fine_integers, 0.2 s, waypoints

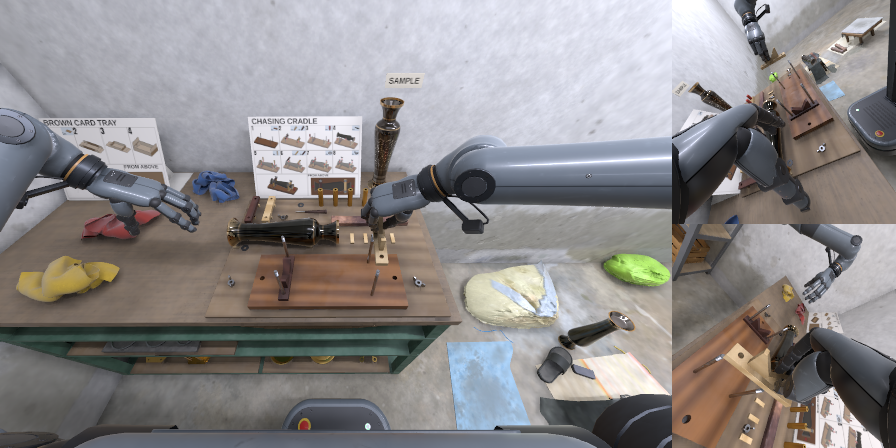R 469 -99 232, 29 6 -95, 1 100 7, 5, tips 16 35 123, 24 56 125, 6 57 124, -14 42 56. L 458 377 236, -1 -1 -100, -17 99 -1, 96, tips 17 13 122, 29 -106 123, 6 -107 125, -18 -107 121. Base. Head 0 47. Camera 130 0 598, 68 0 -73, 0 -100 0
46863,-9852,23154,326,28419,961,456,1628,3534,12345,2428,5607,12550,560,5673,12386,-1352,4235,5630,45762,37668,23565,2644,-31237,100,9600,1686,1264,12196,2906,-10598,12349,560,-10690,12459,-1799,-10702,12099,0,0,0,12,8213

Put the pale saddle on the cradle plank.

46058,-9834,21641,-146,28502,944,0,1951,5587,11585,2331,4437,12022,560,4915,12006,-1341,4239,5622,45776,37696,23567,2647,-31238,94,9600,1685,1263,12196,2906,-10597,12349,560,-10690,12459,-1799,-10702,12099,-2,0,-6,18,8212
